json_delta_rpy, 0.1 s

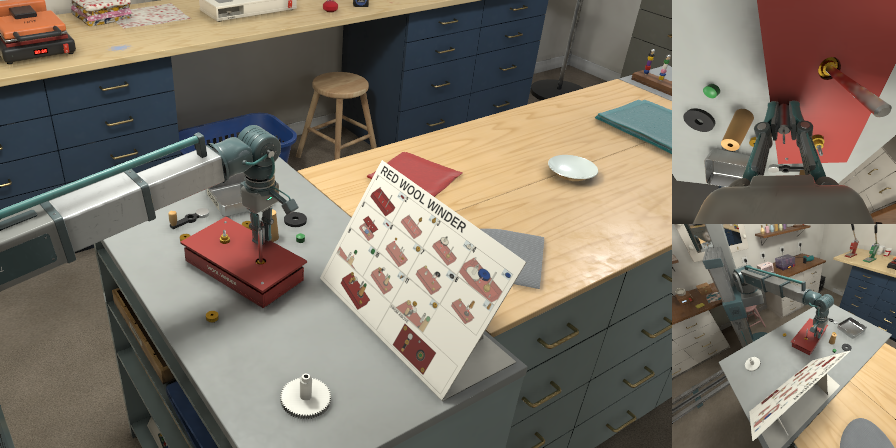R 382 -665 76, 0 0 -100, -61 79 -1, 13. Base. Camera -911 -515 986, 80 -20 -56, -22 -98 4

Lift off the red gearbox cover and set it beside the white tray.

{"arm": {"position": {"x": 0.1, "y": -0.2, "z": 20.9}, "grip": 0.00}}
